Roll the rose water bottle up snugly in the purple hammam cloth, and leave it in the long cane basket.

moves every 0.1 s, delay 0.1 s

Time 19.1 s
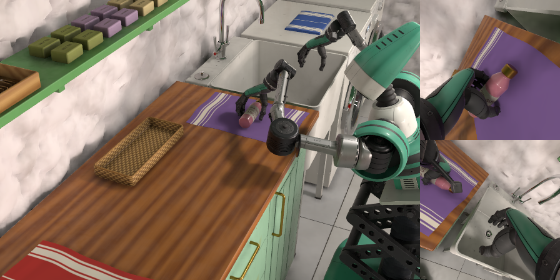C532 R601729746500600500410500544054t516518625i521584626m504589625r488590622l473592608e669737780 L541760704485595473587499451067t514494624i521413625m504411625r487412622l472411609e559732622

hold
Rt500494499l500499500
hold
Rl499502499
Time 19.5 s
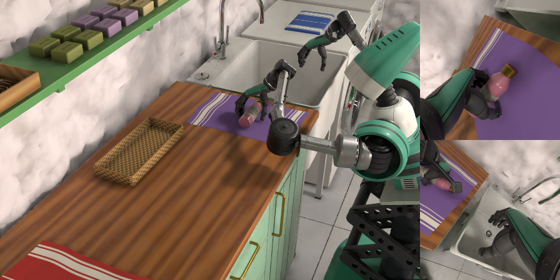C532 R601729746500600500410500544069t515505625i521589626m504589625r488590622l473589609e669737780 L541760704485595473587499451071t515496624i521411625m504410625r487410621l472408608e559732622

hold
Rl499504499 L500499500
L500498500
L500497500
L501495500
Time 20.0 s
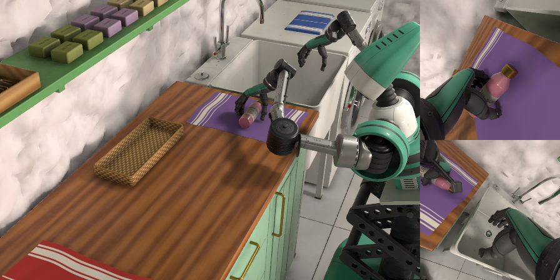C532 R601729746500600500410500544070t515505624i521589626m504589625r488590622l472591609e669737780 L541760704485595473587499451071t515496624i521411625m504410625r487410621l472408608e559732622

R500500499 L501490500
R498502495500499500500e502497500 L501480500e503481499
R494507489500497500500e503494500 L501471498e504473497
R487515477500495501500e502491500 L505468489503502499500e503473484
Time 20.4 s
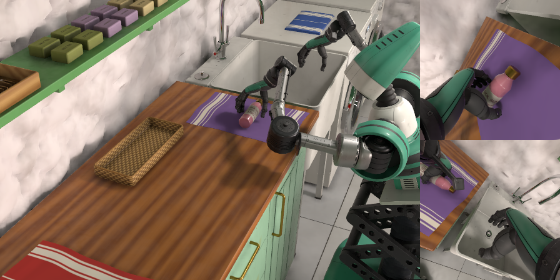C532 R600730745500600500410500543070t515505624i521589626m504589625r488590622l472592608e669735780 L541754704485595473587499451071t515496624i521411625m504410625r487410621l472408608e560725622

R481523466500492502500e496492499 L511475477505504497500e500483469
R476527457499491502500e485496497 L516483461509506495500e497497449
R475530455499490502500 L521493449511508493500e498511435
R475531455499490502500 L524498443513509492500
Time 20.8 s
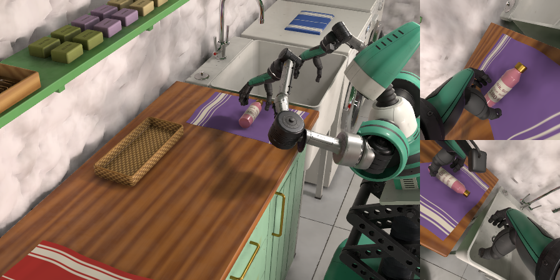C532 R593740731499600499406499534070t515505624i521589626m504589625r488590622l472592608e664734779 L546745693488598482584500446071t515496624i521411625m504410625r487410621l472408608e560723603

R476530457499490502500 L525501443513510492500
R481523466499493501500 L524505447511509493500
R487515477499495501500 L520511455509507494500
R494507489 L514515471506505496500
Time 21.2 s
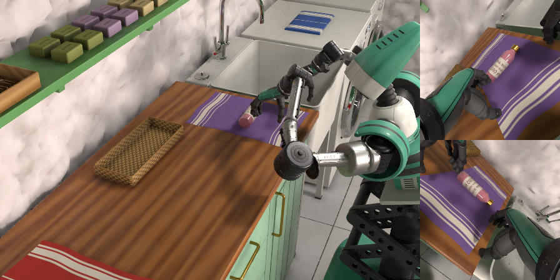C532 R584750715497600498403498522070t515505624i521589626m504589625r488590622l472592608e653737776 L556746672496600500577503436071t515496624i521411625m504410625r487410621l472408608e566732574

L507516485503502497500
L502510495
L500504499
hold
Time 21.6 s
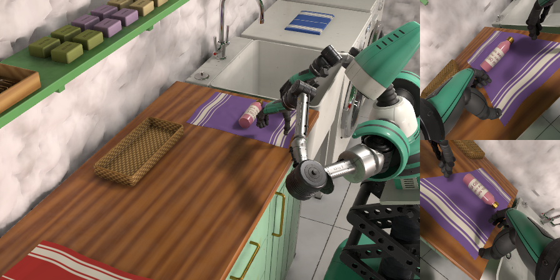C532 R583752713496600497402497521070t515505624i521589626m504589625r488590622l472592608e652738776 L559751666500600505575503434071t515496624i521411625m504410625r487410621l472408608e570735568

hold
hold
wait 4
R501502499 L501503499
R501505498 L502506499
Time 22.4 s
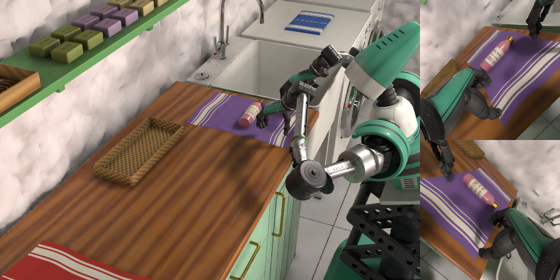C532 R583752713496600497402497521070t515505624i521589626m504589625r488590622l472592608e652738776 L559752666500600505575503434071t515496624i521411625m504410625r487410621l472408608e570735568

R501509496 L502510499500501500500
R501512495500500501500 L502513498
R501514494 L503515498
R501513495 L503514499
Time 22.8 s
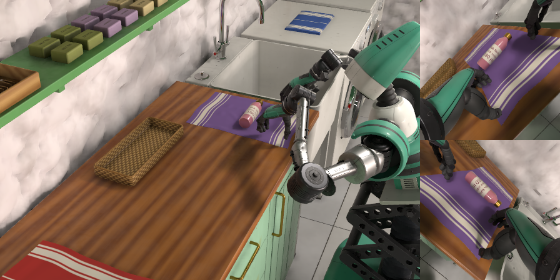C532 R583756712496600498402496521070t515505624i521589626m504589625r488590622l472592608e652740776 L560757666500600505574503433071t515496624i521411625m504410625r487410621l472408608e572737566

R500511497 L501511499500500501500
R500508499 L501508500
R500505500 L501505500
R500503500 L500503500
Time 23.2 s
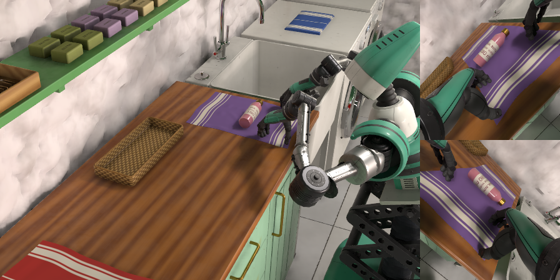C532 R583760711495600497402496521070t515505624i521589626m504589625r488590622l472592608e653741776 L561760666499600505574504433071t515496624i521411625m504410625r487410621l472408608e572738565

hold
R500502500 Lt500499500
hold
Rt500499501
Rt500504501i500499500m500497500r500497500l500497501 Lt500495500i500503500m500503500r500503500l500503501
R499501500t500506500i500497499m500495500r500495500l500495501 L499502501t500493500i500505500m500505500r500505500l500505501
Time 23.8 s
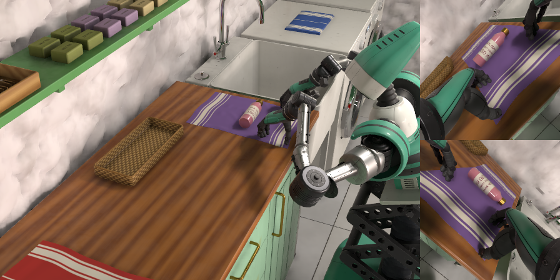C532 R583760711496600497402497521069t515505625i521589626m504589625r488589622l472591609e653741776 L561760666500600504574503433070t515496624i521412625m504411625r487411621l472409609e572738565

R498501501t500504500i500497500m500495500r500495500l500495501 L498502502i500505500m500505500r500505500
R496501502t500504500i500496500m500495500r500495500l500496500 L497502503t500493500i500505500m500505500r500505500l500504500
R496501502t500504500i500495500m500495500r500495500l500496500 L496502502i500505500m500505500r500505500l500504500
R496501501m500495500r500495500 L496502502t500494500i500505500m500505500r500505500l500504500
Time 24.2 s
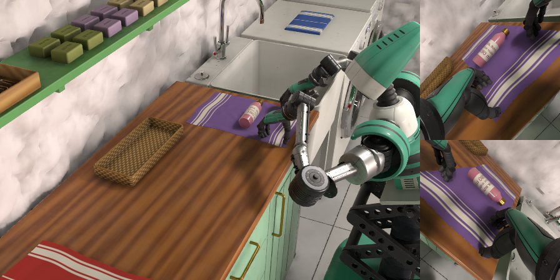C532 R583760711496600497402497521060t515508624i521584625m504582625r488582622l472584610e652741776 L560760666500600504574503433059t515492624i521418625m504418625r487418621l472416609e572738565

R496501501t500505500i500495500m500495500r500495500l500496500 L497502502t500494500i500505500m500505500r500505500l500504500
R496501501t500505500i500495500m500495500r500495500 L497502503t500494500i500505500m500505500r500505500l500504500
R496501501t500505500i500495500m500495500r500495500l500497500 L497502503t500494501i500505500m500505500r500505500l500504500
R496501501t500505500i500495500m500495500r500495500l500497500 L496502502i500505500m500505500r500505500l500504500
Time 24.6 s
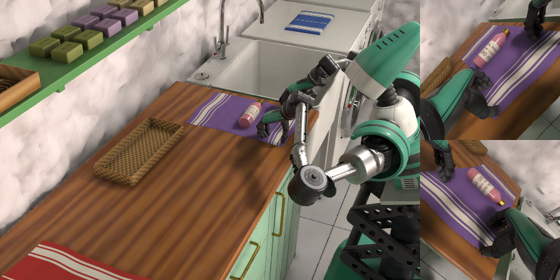C532 R581760712496600497402497521050t515512624i521578625m504576625r488576622l472580610e652741776 L559760667500600504574503433049t514488624i521425625m504424625r487424621l472421609e571738566

R496501501t500505500i500495500m500495500r500495500l500497500 L496502502t501494500i500505500m500505500r500505500l500504500
R496501501t500505500i500495500m500495500r500495500l500497500 L496502502i500505500m500505500r500505500l500504500
R496501502t500505500i500495500m500495500r500495500l500497500 L497502503t500494500i500505500m500505500r500505500l500504500
R496501502t500505500i500495500m500495500r500495500l500496500 L497502503t500494500i500505500m500505500r500505500l500504500
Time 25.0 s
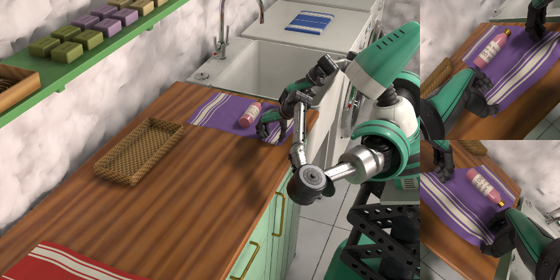C532 R580760712496600497402497521040t515516624i521572625m504570625r488570622l472576610e651742775 L558760668500600504574503433039t515485624i521431625m504430625r487430621l472426609e570738567

R496501502t500505500i500495500m500495500r500495500 L497502502i500505500m500505500r500505500l500505500
R496501501t500505500i500495500m500495500r500495500l500496500 L496502502501500500500t501494500i500505500m500505500r500505500l500505500
R496501501t500505500i500495500m500495500r500495500l500496500 L496502502t501494500i500505500m500505500r500505500l500505500
R496501501t500506500i500495500m500495500r500495500l500496500 L496502503t500494500i500505500m500505500r500505500l500505500
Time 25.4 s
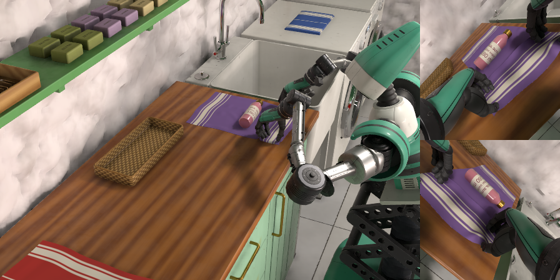C532 R579760712496600497402496521029t515520624i521565625m504563625r488564622l472571610e651742775 L556760669500600505574503433029t515480624i521437625m504437625r487436621l472432609e570739568

R496501501t500506500i500495500m500495500r500495500l500495500 L497502503t500494500i500505500m500505500r500505500l500506500
R496501501t500506500i500495500m500495500r500495500l500495500 L497502503t500494500i500505500m500505500r500505500l500506500
R496501501t500506500i500495500m500495500r500495500l500494500 L497502502t500493500i500505500m500505500r500505500l500506500
R496501501t500506500i500495500m500495500r500495500l500494500 L497502502t500493500i500506500m500505500r500505500l501506500
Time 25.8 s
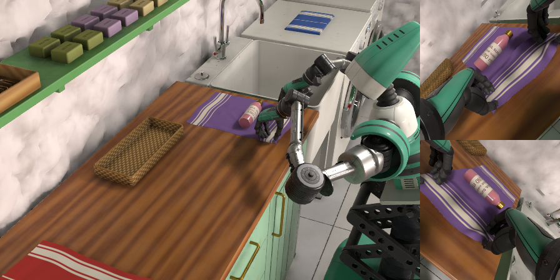C532 R577760713496600497402496521017t515527625i521559626m504557626r488557622l472565610e650742775 L555760670500600505574503433017t515475625i521443626m504443625r487443622l472439610e569739569

R496501502t500506500i500494500m500494500r500495500l500494500 L497502502t500493500i500506500m500505500r500505500l501506500
R496501502t500506500i500494500m500494500r500494500l500494500 L497502503t501493500i500506500m500505500r500505500l500506500
R496501501t499506500i500494500m500494500r500494500l501494500 L497502503t501493500i500506499m500505500r500505500l500506500
Rt499506500i500494499m500495500r500494500l501494500 L497501502t501493500m500505500r500505500l500506500
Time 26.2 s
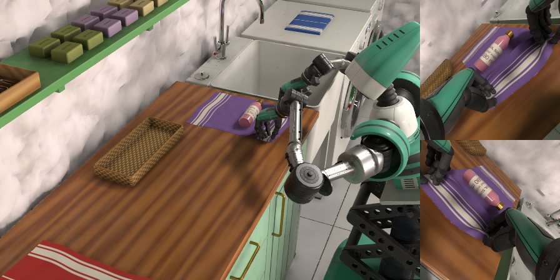C532 R576760713496600497402496521003t515533625i521553626m504550626r488550622l472557610e650742775 L554760671500600505574503433004t515468625i521450625m504449625r487449622l472447610e569739570

R499499500t500507499i500494498l500494499 Lt500493500i500503499m500505500r500504500
Rt500507499l500494499 L499499500t500492500
R500498501t501509497m500497498l500495500 L500498500t500492499
R500497500t502520493i499490496m500494496 L500498500t500491499
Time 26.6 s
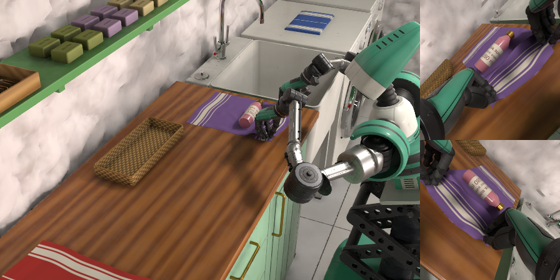C532 R575760713496600497402496521000t515535625i521551626m504548626r488547622l472550609e650742775 L554760671500600505574503433000t515462626i521451625m504453626r487453622l472451610e569739570

R500496500t503530487i498484493m501491495 L501497500t500491499
Rt504532486i498482493m501490495 Li500501500
Lt502486495i499508497m501504498
Lt503473489i498515494m501507496
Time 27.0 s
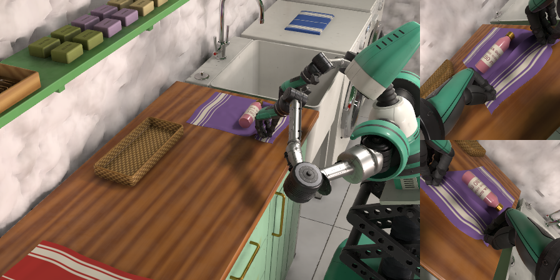C532 R575759713496600497402496521000t514537625i520550626m502548626r488547622l472549610e649741775 L554759671500600505574504433000t514459626i522450626m504453626r487453622l472451610e569739570

Rt505532485i499482492 Lt504466483i497519491m501509494
Lt504467484
Lm502508495
Rt504532485 Lt502502500i499499500m502496500r500496500l500496500
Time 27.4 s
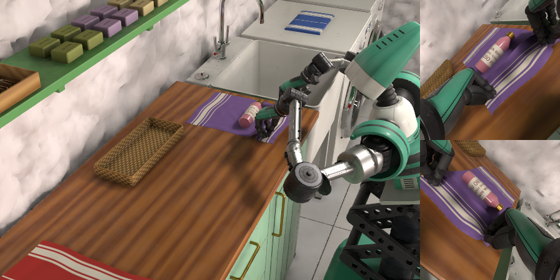C532 R575759713496600497402496521000t515537625i522550625m502547626r488547622l472549610e649741774 L554759671500600505574504433000t513454624i522451625m503453625r487453622l472451610e569739570

Lt501503500i500498500m501496500
Lt503482492i498513494m500506497r500501500l500501500
Lt504469486i497520491m501511496
Lt504469486i496520491
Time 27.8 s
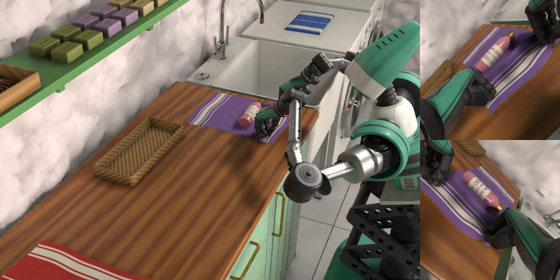C532 R575759713496600497402496521000t515537625i522550625m502547626r488547622l472549610e649741774 L554759671500600505574504433000t514453624i523450625m503452625r487452622l472450610e569739570

hold
hold
Lm500510494
hold
Lt500505500i499499500m498498499r500496500l500496500
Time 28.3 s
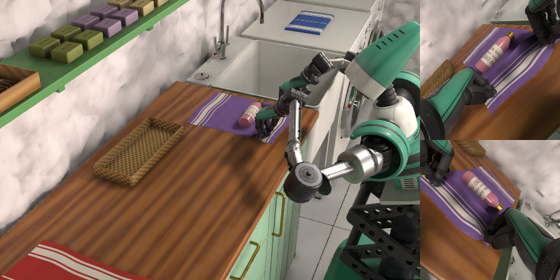C532 R575759713496600497402496521000t515537625i522550625m502547626r488547622l472549610e649741774 L554759671500600505574504433000t515452624i523450626m507452626r487453622l472451610e569739570

Lt499505500m496497500
Lt500505499i499500500
Lt501490496i498511496m499505499r500503500l500503500
Lt503478491i497517493m500508497
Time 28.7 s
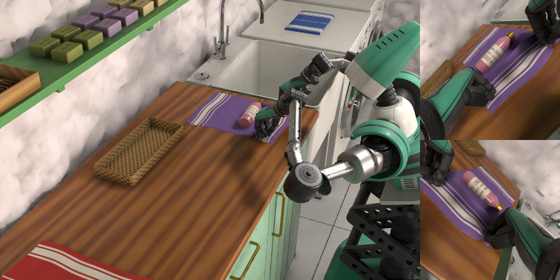C532 R575759713496600497402496521000t515537625i522550625m502547626r488547622l472549610e649741774 L554759671500600505574504433000t515456623i523447626m504450626r487449622l472447610e569739570

Lt504471487i497520491m501510496
Lm502509495
hold
Lt506475488i498520491
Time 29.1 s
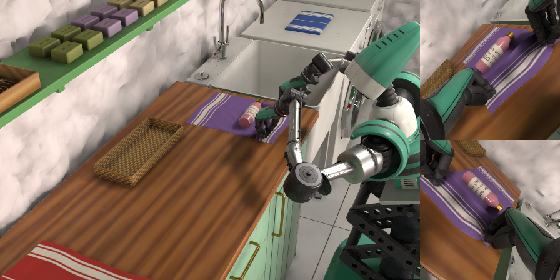C532 R575759713496600497402496521000t515537625i522550625m502547626r488547622l472549610e649741774 L554759671500600505574504433000t512451622i520449626m502452626r487453622l472451609e569739570

hold
Lm503510495
hold
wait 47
L501502499t505482491i498511495m502505496r500495501l498495501
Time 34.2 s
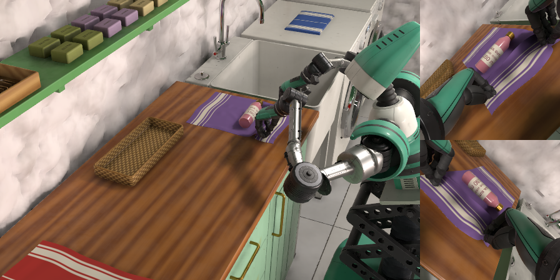C532 R575759713496600497402496521000t515537625i522550625m502547626r488547622l472549610e649741774 L554759671500600505574504433000t513450623i522451625m503451626r487453622l472451609e569739570

L502504498500500501500t503509501i500491501m500486501r498478503l496482503
L503504498501500501500t501536503i502467502m498465502r498464501l498465501
L503501498501500501500t501545502i502464499m499464501r500468500l501467499
L503501498501500501500t501535501i499471499m502471499r502482498l503477496
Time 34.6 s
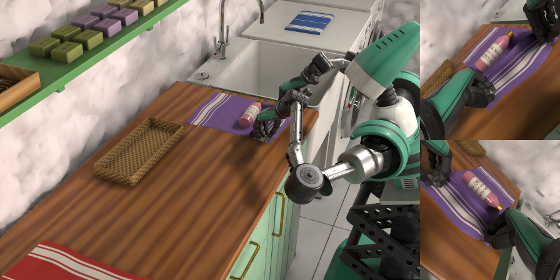C532 R575759713495600497402496521000t515537625i522550625m502547626r488547622l472549610e649741774 L555760670498600506574505433035t514474626i523424627m502425628r485421624l469419612e570739568

L503502498t502526498i498487498m504480496r502490498l502489497
L503502498501500501500t502518497m502493498l502495498
L504502498t501515498m500499500r500496499
L504502498t500510498
